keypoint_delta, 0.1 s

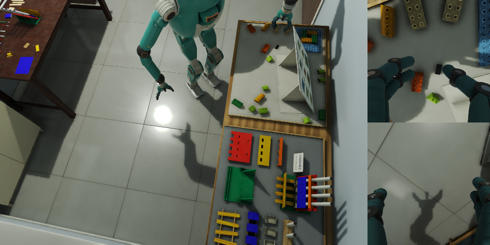R -359 1964 1143, -1 100 0, 84 1 54, 126, tips 0 -75 146, 12 74 147, -12 74 147. L 474 1406 1258, -5 100 2, 87 5 -48, 43, tips 0 30 146, 12 -29 147, -12 -29 146. Base. Camera 2304, -9 91 41, 99 10 0

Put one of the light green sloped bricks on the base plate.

R500501500i500500500m500500500 L462506456503499486508501509t500500500i500500500 B500500500
